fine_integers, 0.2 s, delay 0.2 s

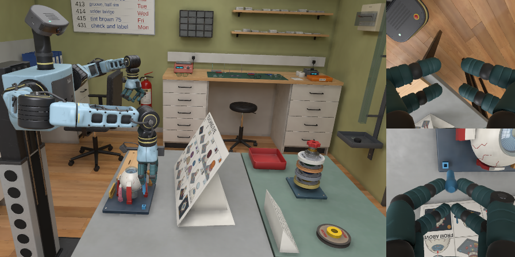R 529 -340 126, 0 3 -100, -2 100 3, 11, tips 19 -13 130, 19 15 131, -19 8 128, -19 -8 128. L 335 343 202, 0 0 -100, 64 77 0, 20, tips 19 18 109, 19 -18 109, -19 -18 109, -19 18 109. Base. Camera 684 -1223 638, -1 94 -34, 100 3 3
52894,-34012,12649,-340,31387,438,1117,1862,-1268,13042,1857,1469,13061,-1857,790,12779,-1857,-759,12780,33503,34254,20199,-10660,-29534,-64,1994,1860,1839,10901,1857,-1775,10878,-1857,-1793,10899,-1857,1793,10903,0,0,0

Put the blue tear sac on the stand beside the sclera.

52873,-34058,9503,-204,31277,474,0,1862,-541,12835,1857,280,12585,-1857,395,12673,-1857,-364,12675,33502,34270,20196,-10657,-29519,-48,2004,1860,1781,10877,1857,-1747,10869,-1857,-1779,10869,-1857,1739,10874,-4,5,2
